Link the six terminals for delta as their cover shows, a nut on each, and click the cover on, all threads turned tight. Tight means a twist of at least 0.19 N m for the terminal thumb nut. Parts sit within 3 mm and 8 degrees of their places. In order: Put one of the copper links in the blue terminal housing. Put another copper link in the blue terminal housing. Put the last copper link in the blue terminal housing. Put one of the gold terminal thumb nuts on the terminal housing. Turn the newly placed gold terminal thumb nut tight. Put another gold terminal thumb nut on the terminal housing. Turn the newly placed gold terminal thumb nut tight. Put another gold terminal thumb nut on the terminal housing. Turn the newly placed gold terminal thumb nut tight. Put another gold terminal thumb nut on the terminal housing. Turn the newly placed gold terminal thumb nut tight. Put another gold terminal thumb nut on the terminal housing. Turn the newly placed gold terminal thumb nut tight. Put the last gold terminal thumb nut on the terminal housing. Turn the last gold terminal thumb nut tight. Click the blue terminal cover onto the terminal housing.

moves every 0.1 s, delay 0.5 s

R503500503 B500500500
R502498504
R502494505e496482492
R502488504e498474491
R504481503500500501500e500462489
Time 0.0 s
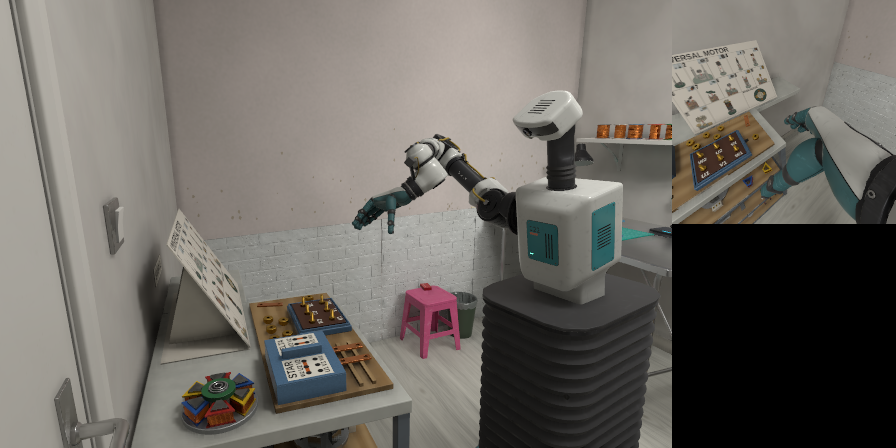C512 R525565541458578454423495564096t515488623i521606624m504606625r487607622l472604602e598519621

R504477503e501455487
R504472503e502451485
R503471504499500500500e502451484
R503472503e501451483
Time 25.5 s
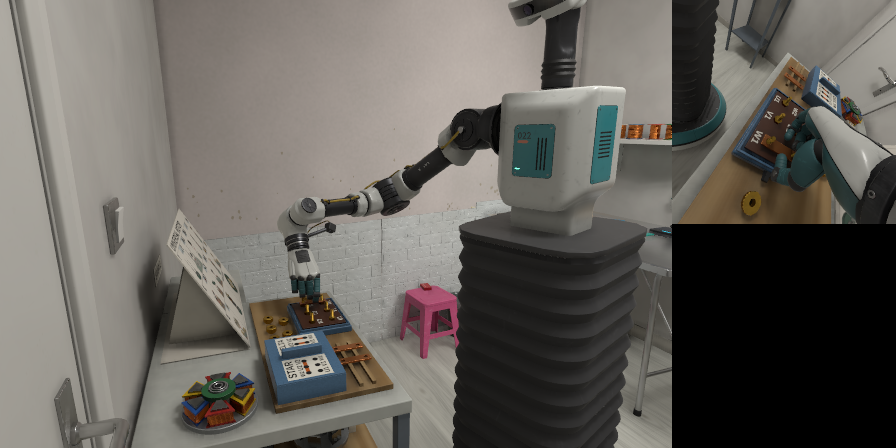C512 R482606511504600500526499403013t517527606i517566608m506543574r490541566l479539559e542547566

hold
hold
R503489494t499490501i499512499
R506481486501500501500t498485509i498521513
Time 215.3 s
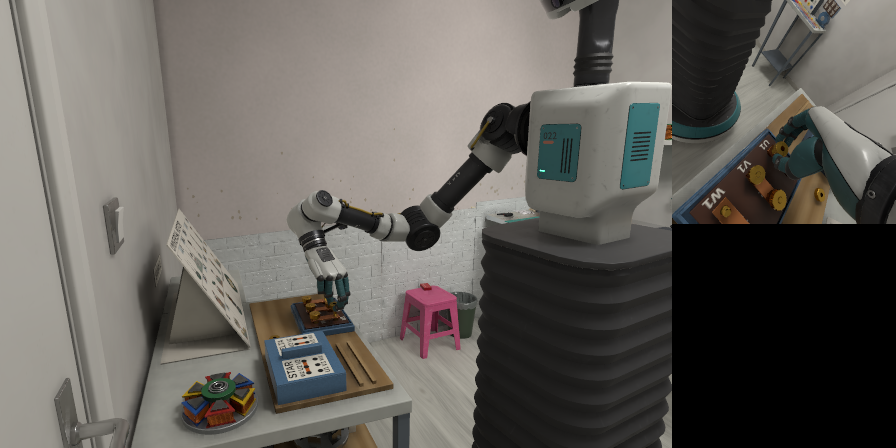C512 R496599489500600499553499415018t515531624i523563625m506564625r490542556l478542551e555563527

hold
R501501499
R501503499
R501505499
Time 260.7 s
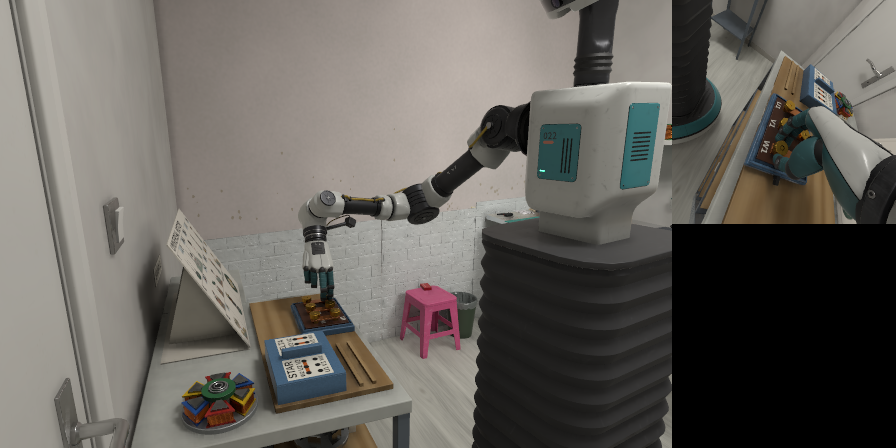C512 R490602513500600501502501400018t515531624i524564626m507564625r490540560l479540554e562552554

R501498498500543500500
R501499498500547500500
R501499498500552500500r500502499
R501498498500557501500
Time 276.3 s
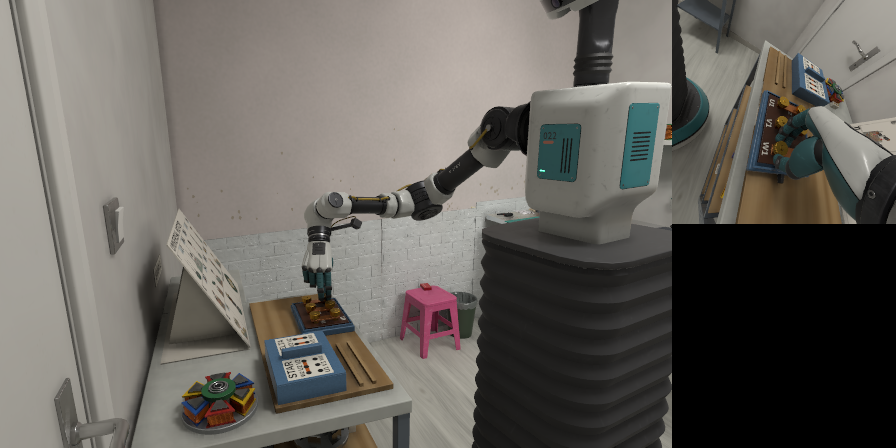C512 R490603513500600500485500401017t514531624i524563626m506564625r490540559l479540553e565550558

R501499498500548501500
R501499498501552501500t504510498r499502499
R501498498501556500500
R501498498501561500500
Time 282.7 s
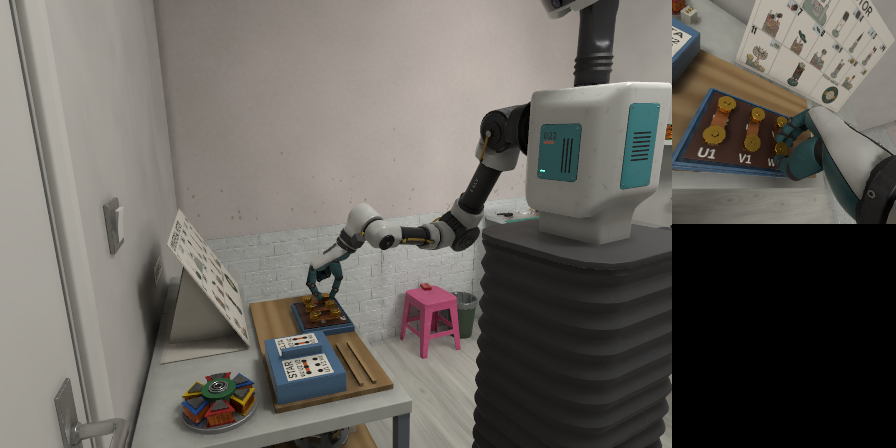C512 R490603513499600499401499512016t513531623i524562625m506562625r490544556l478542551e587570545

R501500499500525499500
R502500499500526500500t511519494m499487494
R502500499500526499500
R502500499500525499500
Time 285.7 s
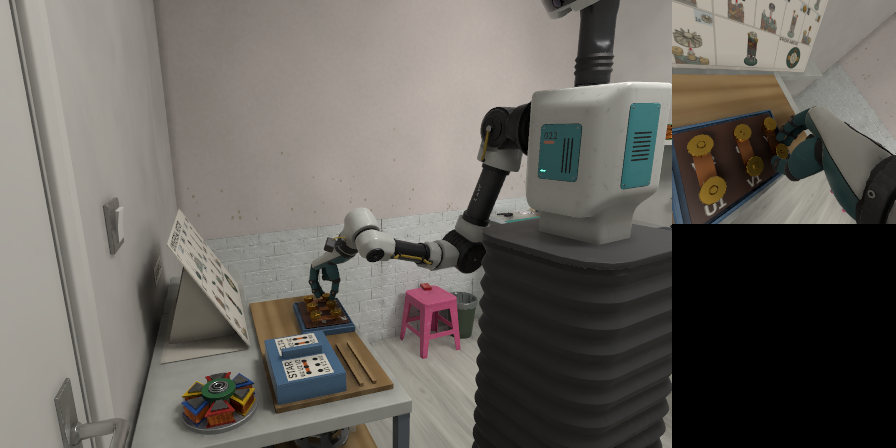C512 R491603512499600500422500562023t516527624i523566625m506565625r490540566l479539559e583578521

Rt500501500i500505501m500504500r500500499l500500499
Rt500494500i500509501m500508500r500500502l500500501
Rt500492500i500510500m500509500l500500502
R501499500t500493500m500507500
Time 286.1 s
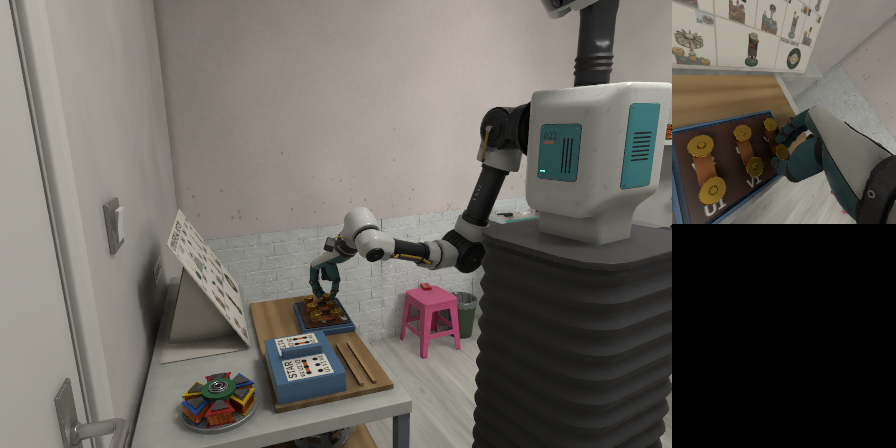C512 R490602512500600500422500562021t515526624i523562625m506562626r490540566l479539559e583578521

R504499499i500503500
R505499499t500512500i500489500m500488500
Ri500489500m500488500
Ri500489500m500490500
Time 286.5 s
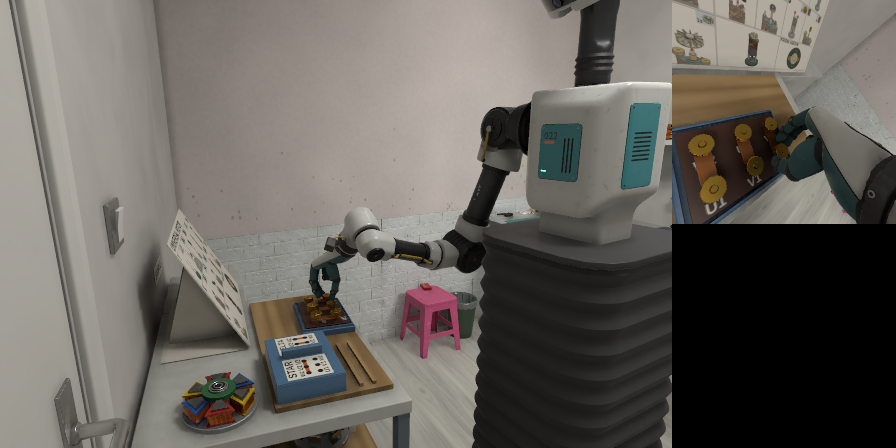C512 R491602512500600500422500562025t515527624i523567625m506567625r490540565l479539558e583578521

Rt500502499i500500499m500500499
Rt500505498i499499499m500498498r500500498l501500498
Rt501509497i499498498m500496497r500500497
Ri499497499l501500497
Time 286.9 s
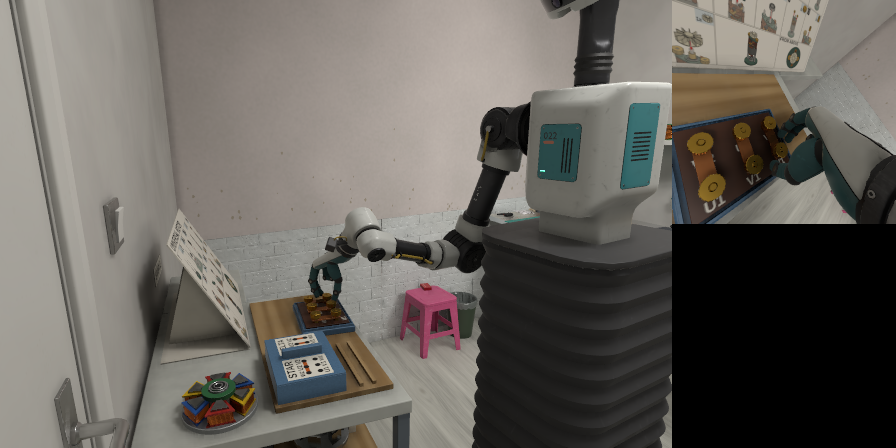C512 R491603512500600500422500562034t515522624i524571625m506571625r490540566l478539559e584578521

Rt501509498i500495499m500495498r500500497
Rr500500497l500500498
Rt501511497i499494499m499494498r500500497l500500498
Rt502521493i498490497m499489496r500500497l500500498
Rt503529488i498486495m499485494l500501498
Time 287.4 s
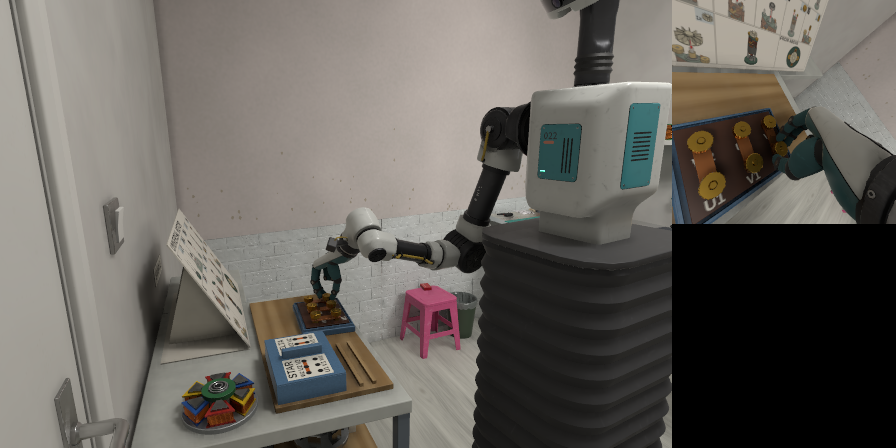C512 R492603512500600500422500562019t515530624i523565625m506565625r490540564l479539558e584578521

Rt502522492i499489497m500489496r500501497l500501498
R500500499500501500500t501519493i499491497m500491496l500501498
R500500499500509500500l500501498
R500500499500518500500r499501499
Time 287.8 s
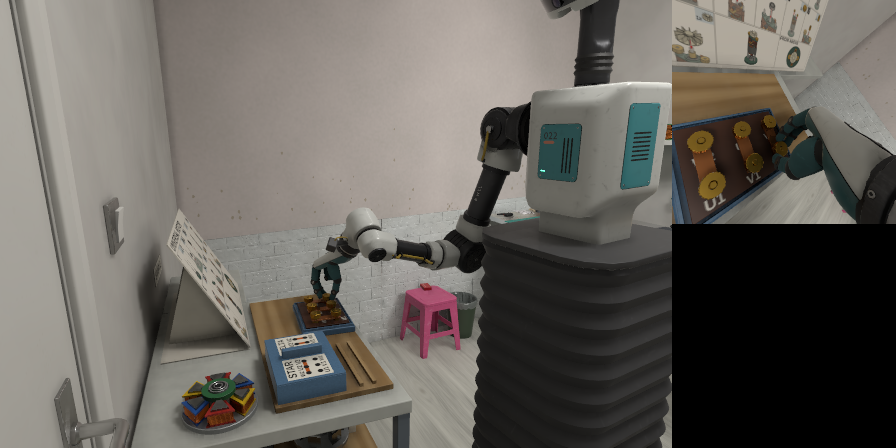C512 R492603512500600500422500562018t516531624i524564625m506564625r491540561l479540555e584578521

R500500499500524500500l500501499
R500500499500525500500t502521492i498491497m500490496r499501499
R501499499500525499500t505523492i498490497m500488496r500501499
R501499500500524499500t507525490i498489497m500487495r500502499
R501499500500517499500t509528488i498488496m499485493
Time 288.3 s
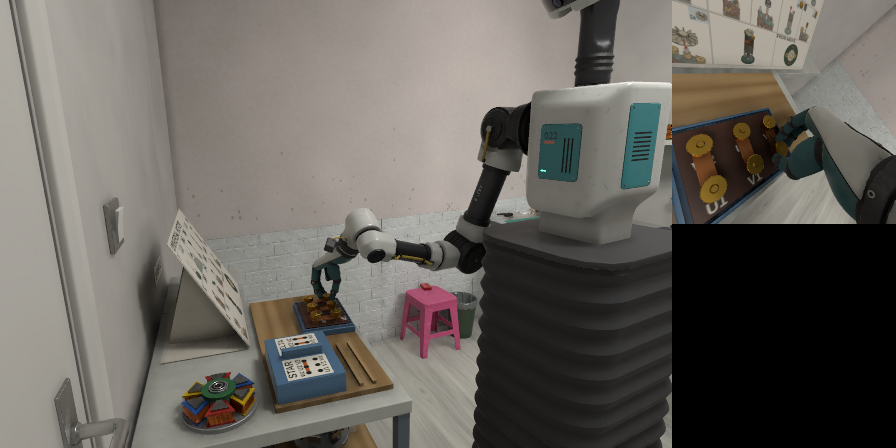C512 R492603512499600500426500568017t515532624i524563625m506564625r491541557l478541552e584578520

R501499500500508500500
R502499500t511527489i497490496
R502499500t512526490m499485494
hold
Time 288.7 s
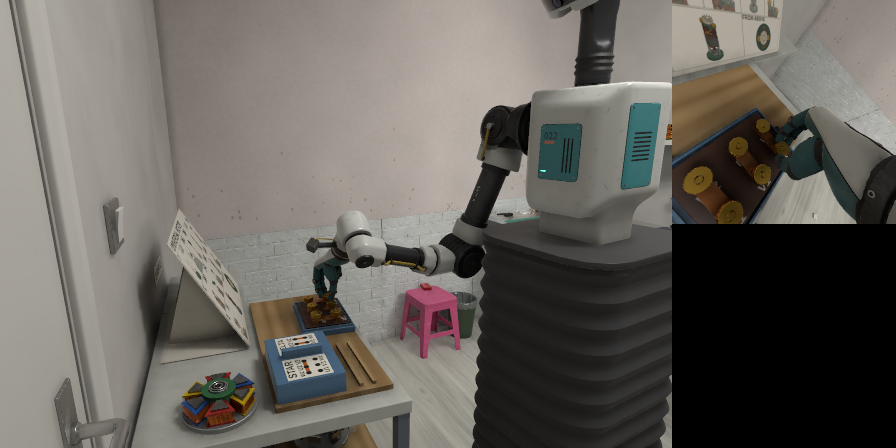C512 R491603512500600499452500588016t511533623i524562624m507565625r490542556l478542551e579578512

Rt507515495i499495498m500492497
R502498500t501502500i500499500m500499500
R502497500t500498500i501502500m500502500
Rt500496500i500504500m500504500
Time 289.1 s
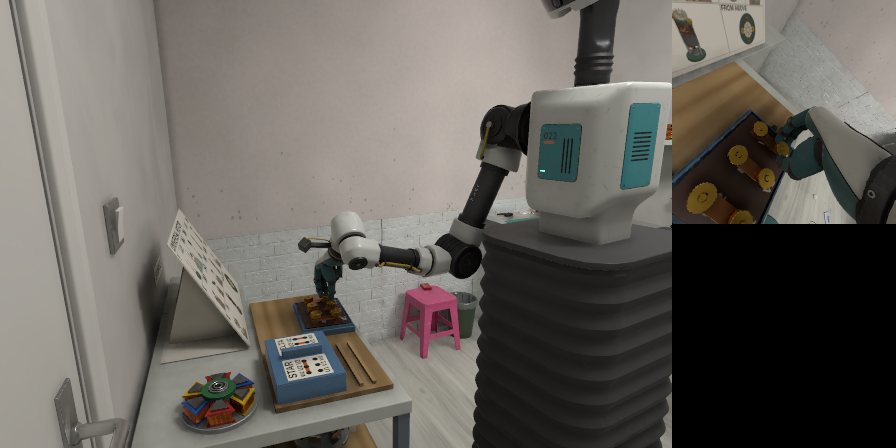C512 R491603512499600499462500592015t509533623i524561624m506564625r490543556l478542551e576578509

R502496500t502492500i500508500m500507500r500499502l500499501
R501491499t504491501i500509501r500498504l501498503
R500484497500498500500t504494501i499505501m500502500r500499503l500499503
R499475494500494500500t504498501r500499506l501499505
R498473485500482500500l500499504
R496479471500466500500r500500504l500500503
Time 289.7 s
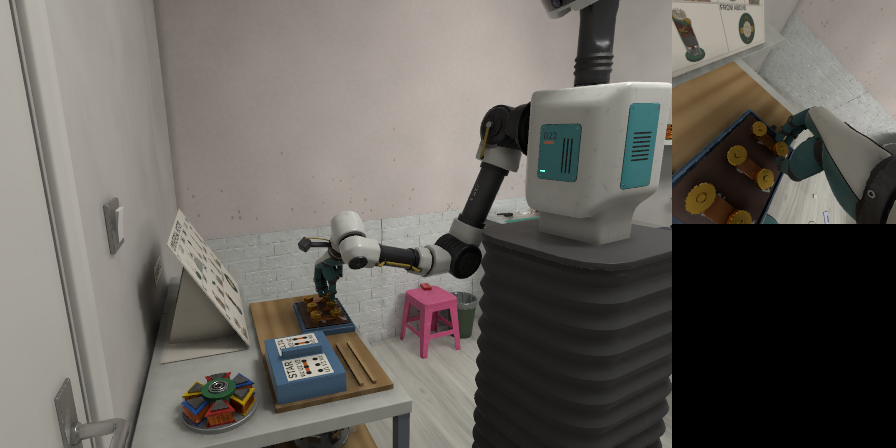C512 R491603512500600499462500593022t509529623i525565624m506568625r490543556l478542551e576578509

R494488459500452500500r500500502l500500502
R493494454501445501500r500500502
R492497452500442501500
R492499452500442501500r500499501l501500501
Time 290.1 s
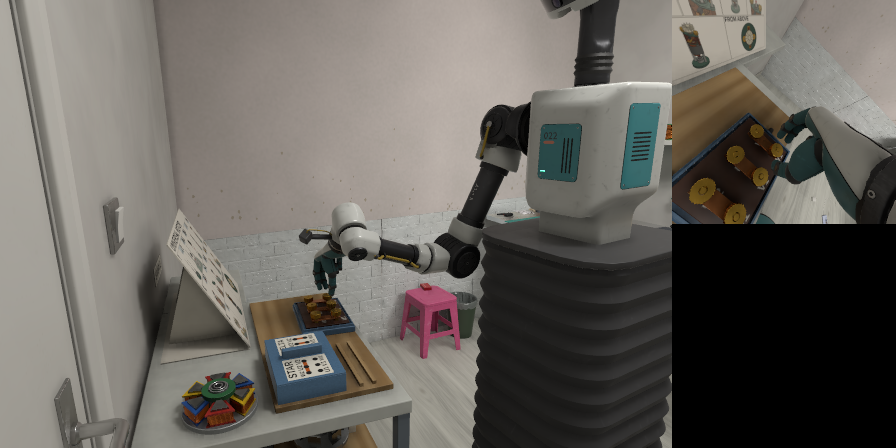C512 R491596511500600499457501590034t514522624i524571625m506571625r490541562l478540556e574577508

R492499452500441500500r500499501
R492499452500442501500
R492498452499442500500l500499501
R492499451499442500500
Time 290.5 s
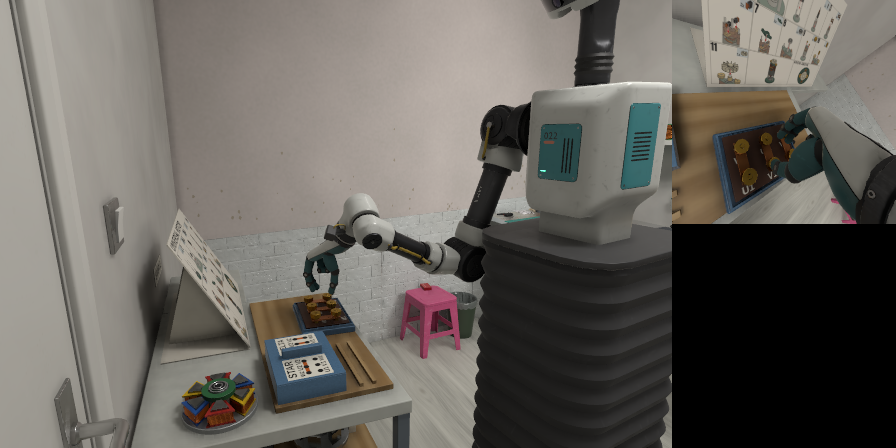C512 R489592496500600500413500548034t514522625i524571625m506571625r490541565l478540558e579579504

R491499451499442500500
R492499451499442500500
R492498452499442500500
R492498452499442500500
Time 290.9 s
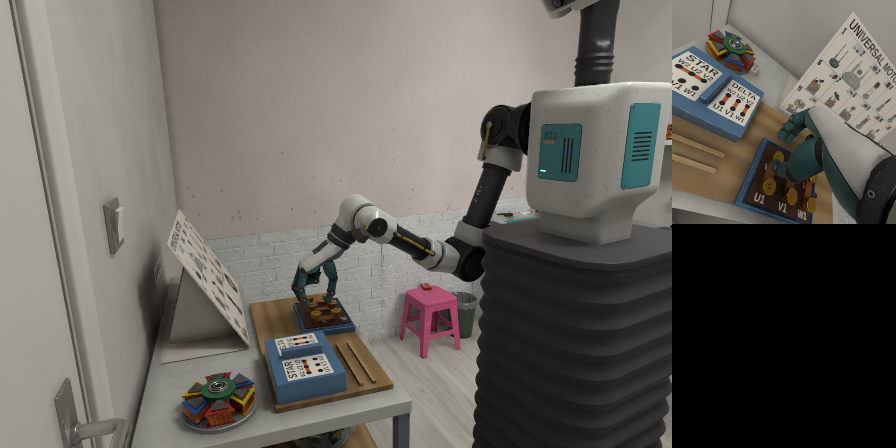C512 R485592478500600501403500474034t514522625i524571625m506571625r490540566l479540559e578578505

R493498454499445500500
R494497459499451500500
R496497470500463500500
R499497484500480500500
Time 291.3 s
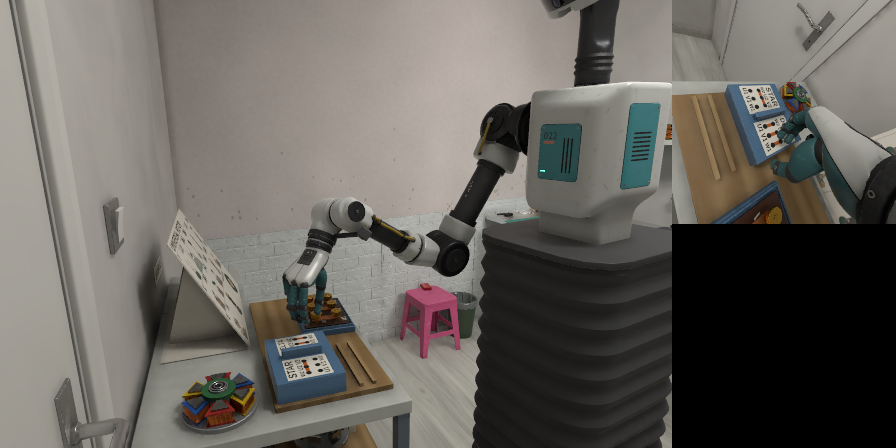C512 R482592460500600501449500414034t514522625i524571625m506571625r490540566l479539560e565573502

hold
hold
hold
hold
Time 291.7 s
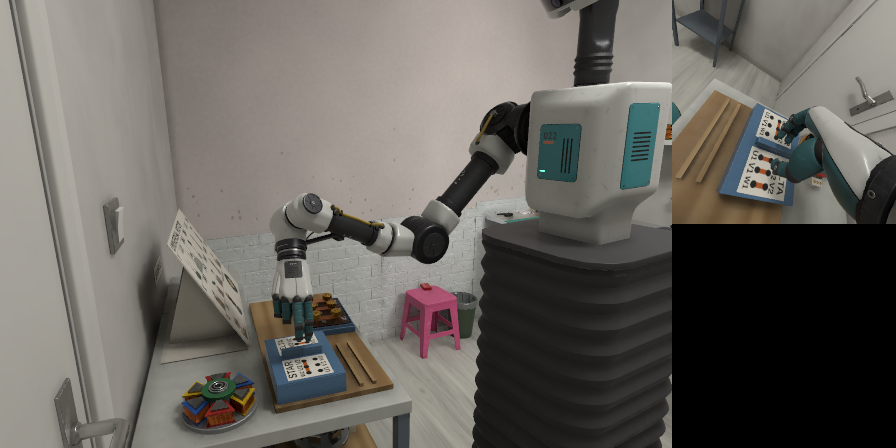C512 R479592443500600500516500401034t514522625i524571625m506571625r490540566l479539560e548560488

hold
R501505500
R501512501
R502517501
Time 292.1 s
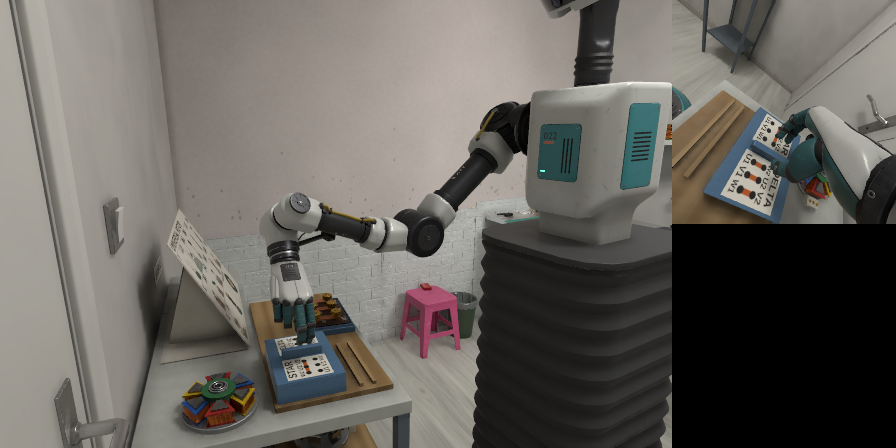C512 R479592441500600500527500404034t514522625i524571625m506571625r490540566l479539560e544555483

R501516500
R501512500
R501508499t501506500i500495500m500495500
R502503499
Ri500495500m500495500
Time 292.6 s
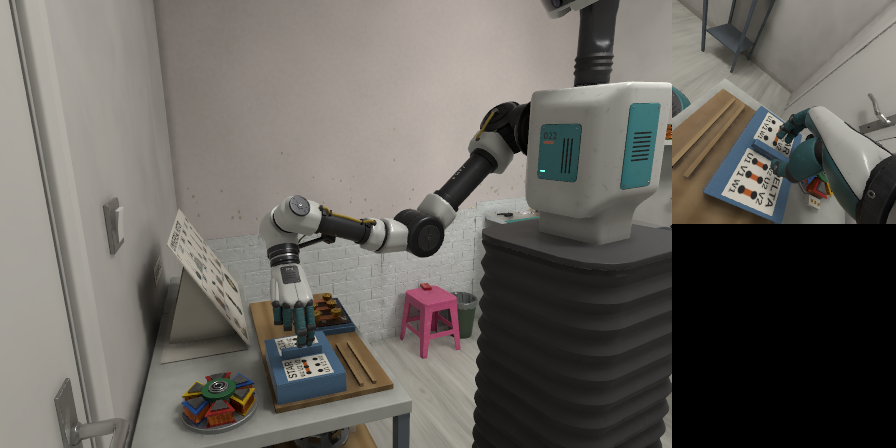C512 R479594441500600500527500404034t514522625i524571625m506571625r490540566l479539560e544555484

Rt500505500i500495500m500495500
Rt500504500i500495500m500495500
Rt500504500i500495500m500495500
Rt500505500i500495500m500495500
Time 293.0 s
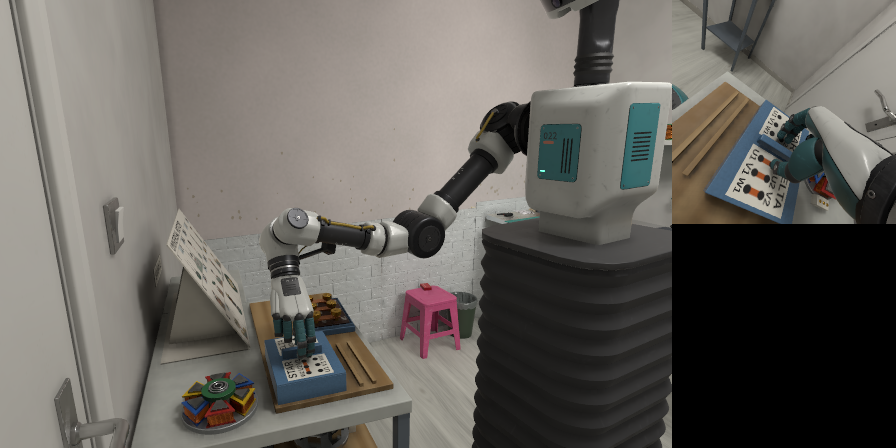C512 R478600441500600500527500404031t515524625i524570625m506570625r490540566l479539560e545555484

Rt500505500i500495500m500495500
Rt500505500i500495500m500495500
Rt500502499i500499499m500499499
Rt501514495i499494497m500495497r500500498l500501498
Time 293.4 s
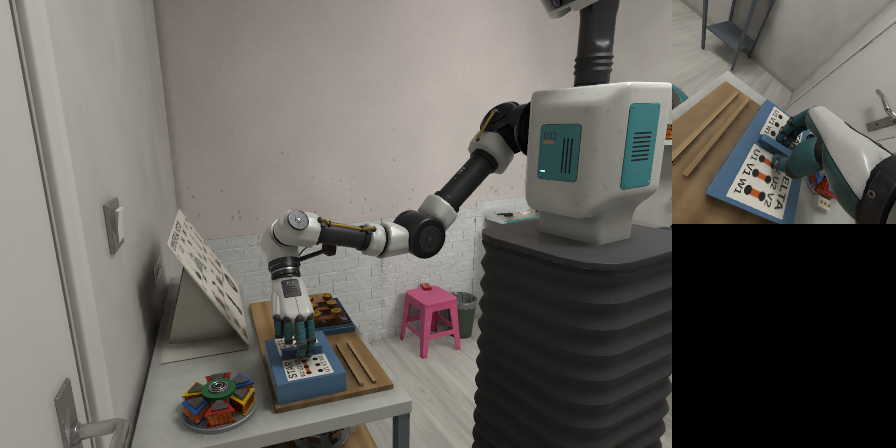C512 R479601441500600500527500404018t515530625i524563625m506563625r490540566l479539560e545556484

R501495500t503526489i498488495m499489494r500500497l501500497
R501489500t504533484i497484493m499485492l501500497
R501478501r500500497l501501497
R502469504i496484493m499485492r500500497l501500497
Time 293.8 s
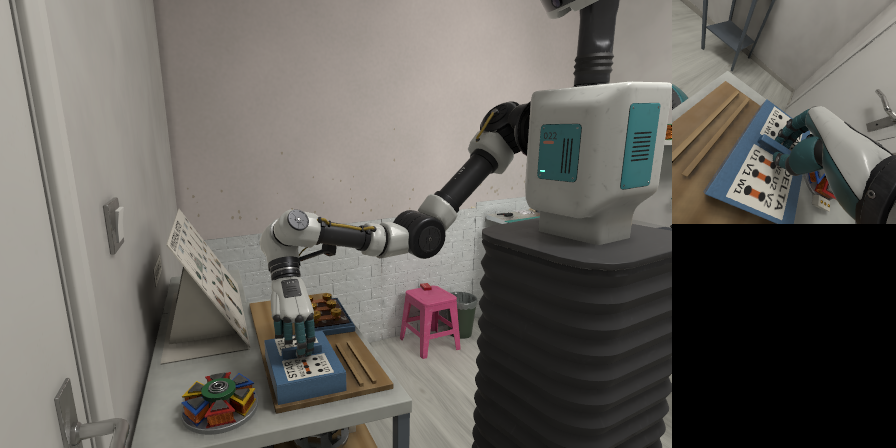C512 R479601441500600500527500404009t515534625i524558626m506558626r490540566l479539560e545556484

R504463516500501500500r500500497l500500498
R507466529500502500500i497483493r500500497l500500498
R508477542500502500500
R509488548500502500500r500501497l500501498
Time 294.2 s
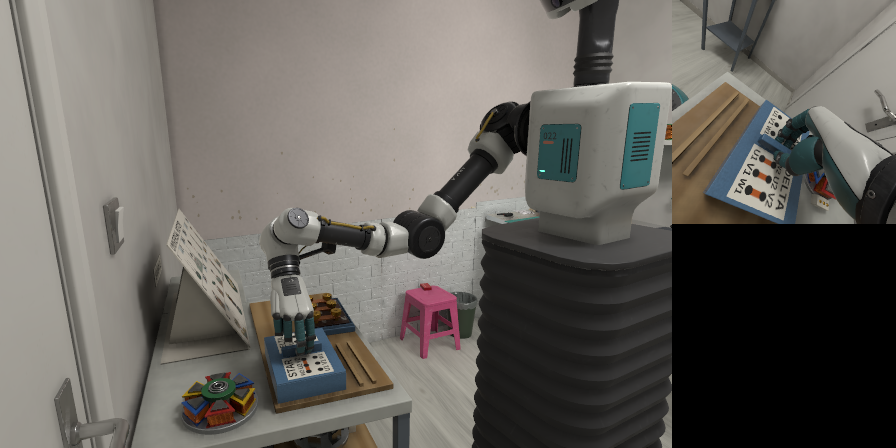C512 R479599441500600500527500404006t516537624i524558625m506558625r490540563l479539557e545556484

R509496551500502500500
R510497550500502500500
R509498544500502500500r499501499l500501499
R508498535
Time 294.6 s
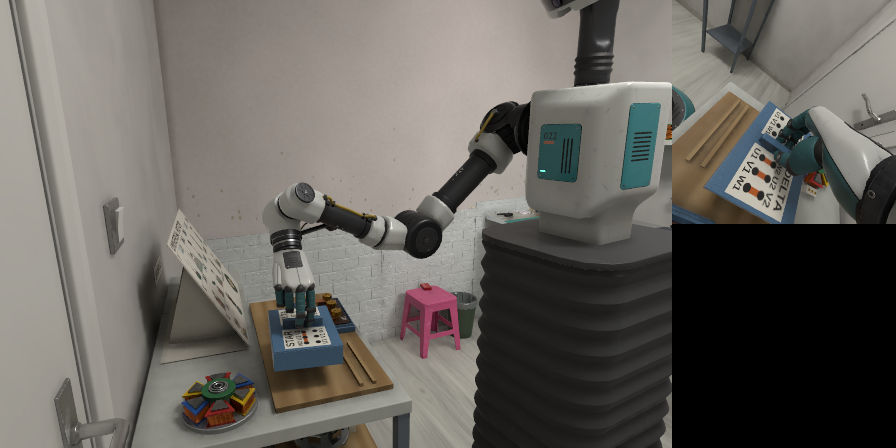C512 R480587449500600500525500403006t515537624i524558625m503557625r490540560l479540554e545557488

R505498521500501499500
Rt503531485r500501499l500501499
hold
hold
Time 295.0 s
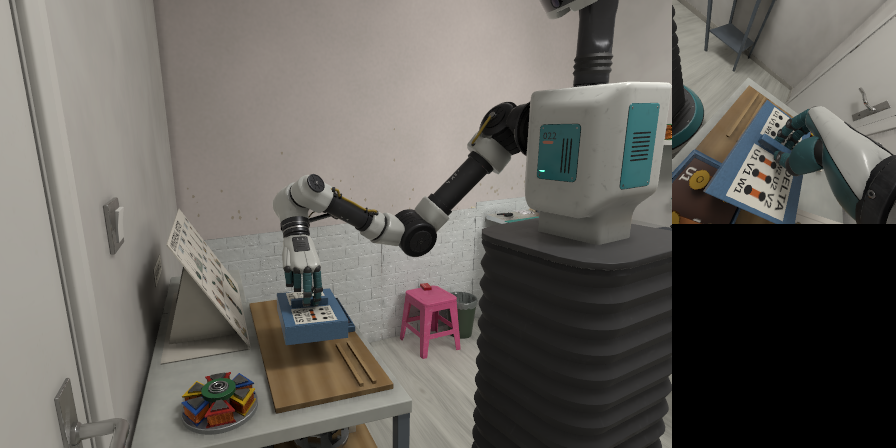C512 R483586468499600500522500403006t515536624i525557625m503557625r490541557l479540552e547561507

hold
R504497513
R506498526
R508498537499500500500
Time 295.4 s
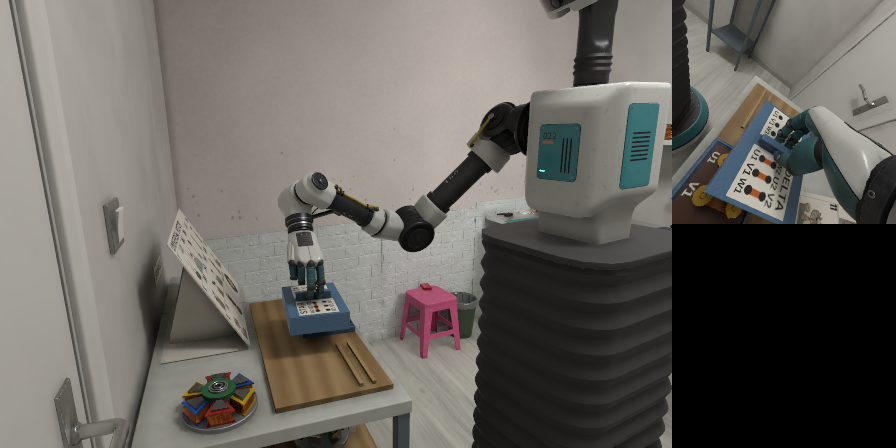C512 R484586476500600499521499402006t515536624i525557625m503557625r490542556l478542551e548561518

R508498540499499500500i495483492m502485492r500501500
R508498540499499499500
R508499537499499499500
R506505527m499486493
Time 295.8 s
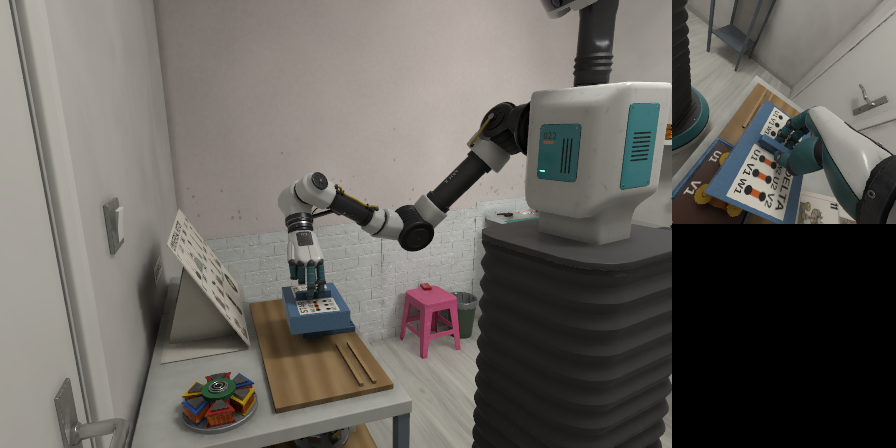C512 R484586478500600500521500402006t515536624i525557625m503557625r490542556l478542551e549561519

R504511516
R503516505
R502516501
R501510499
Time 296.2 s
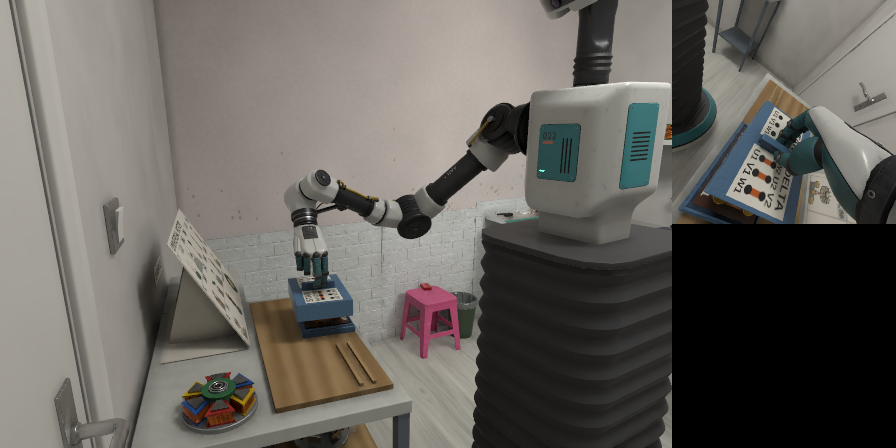C512 R487586493501600498522498403006t515536624i522557625m507557625r490543556l478542551e552557536

R501503499
hold
hold
R502499500499500502500
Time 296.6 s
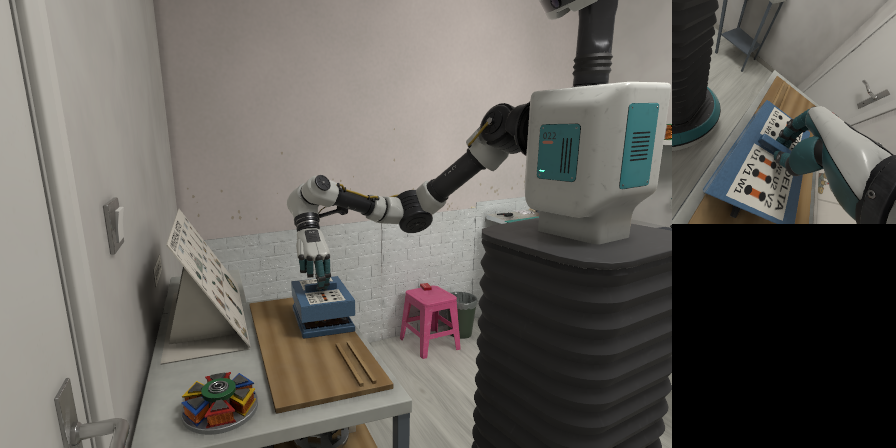C512 R488591499501600498522497403006t515537624i522557625m507557625r490543556l478542551e554555543

R502501500498500503500
R502502500
R501502499
R501502499
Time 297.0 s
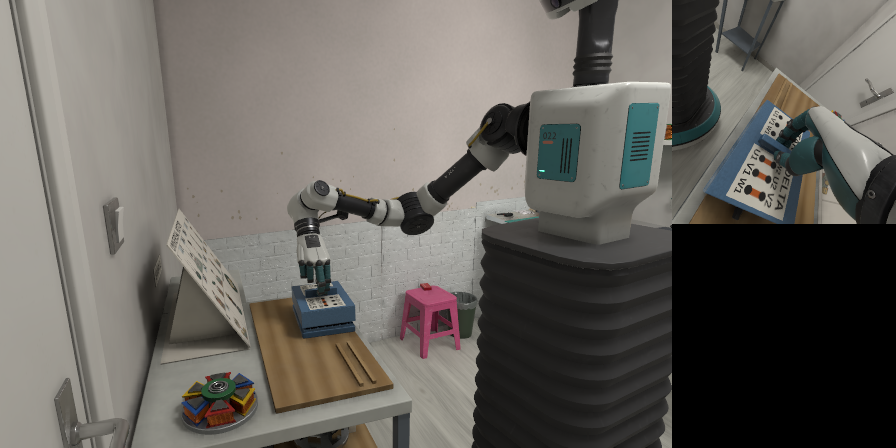C512 R488594499501600498523497403006t515537624i522557625m507557625r490543556l478542551e555556542

R501502498
R501501499
hold
hold
